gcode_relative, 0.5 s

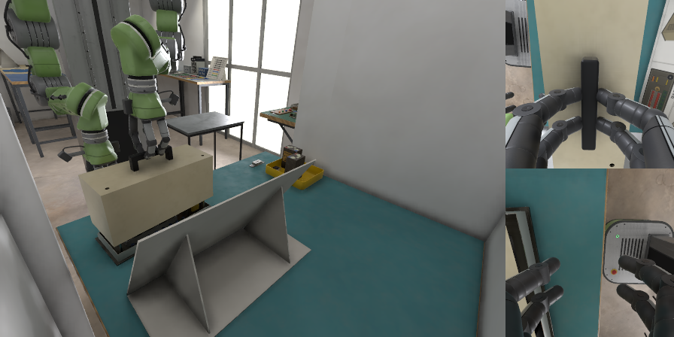R 326 -183 89, 0 0 -100, -100 -5 0, 64, tips 18 -40 146, 18 40 147, -18 39 147, -18 -40 147. L 481 -102 238, 0 0 -100, 100 6 0, 11, tips 18 13 146, 18 -14 146, -18 -14 145, -18 13 145. Base. Camera 1054 -349 494, -59 67 -45, 72 69 7

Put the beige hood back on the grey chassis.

T1 G91 G1 X0.0 Y0.0 Z0.0 A0.0 B0.0 C0.0 S64.0
T2 G91 G1 X-0.1 Y0.2 Z-20.7 A0.0 B0.0 C0.0 S0.2
